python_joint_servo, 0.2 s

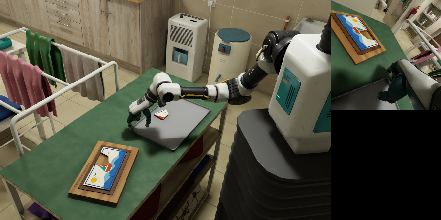R joints 0 32 100 30 -63 4, 449 -389 53, -3 1 -100, 100 3 -3, 34, tips 15 13 125, 15 81 125, 6 44 74, -10 40 66, -21 39 59. Torso joints 458. Base. Camera 521 627 909, -14 -78 -60, -99 15 4
arm.servo_j([0.003, 0.556, 1.748, 0.526, -1.106, 0.072])
arm.gripper.move(0.034)
arm.move_thumb(0.015, 0.013, 0.125)
arm.move_index(0.015, 0.081, 0.125)
arm.move_middle(0.006, 0.044, 0.074)
arm.move_ring(-0.010, 0.040, 0.066)
arm.move_little(-0.021, 0.039, 0.059)
torso.move(0.458)
base.move(0.000, 0.000, 0.000)

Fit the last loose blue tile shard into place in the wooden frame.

arm.servo_j([-0.184, 0.669, 1.832, 0.344, -1.039, 0.556])
